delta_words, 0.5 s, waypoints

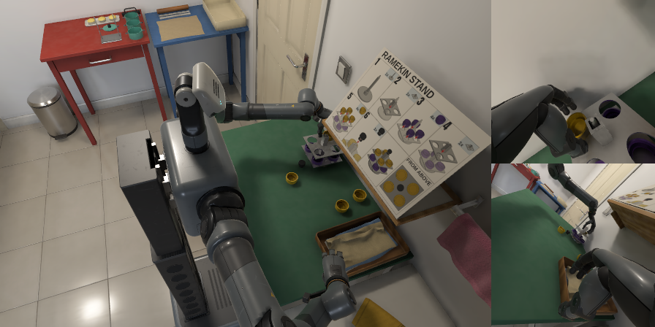R 260 1052 411, 14 96 23, 10 -25 96, 58, tips 17 10 124, 27 84 125, 6 84 124, -16 84 121. L 361 1028 1039, 8 99 -11, -96 5 -27, 60, tips 17 -9 124, 27 -85 125, 6 -85 125, -16 -85 121. Base. Camera 1148, -1 77 64, 100 1 0

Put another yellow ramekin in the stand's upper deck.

R right 0 open 1t500500500i500500500m500500500r500500500 L left 52 up 25 away 11 tipaway 0 open 1t500500500i500500500m500501500r500500500 B500500500
